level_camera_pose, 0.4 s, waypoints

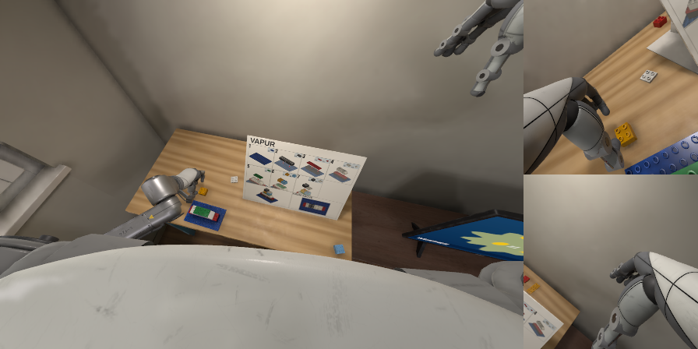R 360 190 327, 1 100 -1, 10 1 100, 104, tips 9 -10 133, 25 112 135, 7 113 135, -11 113 131. L -273 706 322, 1 100 0, -26 0 -96, 27, tips 15 -21 122, 16 -81 124, 7 -47 80, -11 -44 71. Base. Head 6 60. Camera 765, 0 88 48, 100 0 0
R590548332501600499510501600104t500500500i500500500m500500500r500500500 L432676330501600500474500404027t500500500i500500500m500500500r500500500 B500500500 E500500

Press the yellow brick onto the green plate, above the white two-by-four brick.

L432677330501600500474501403027m500500499r500500499
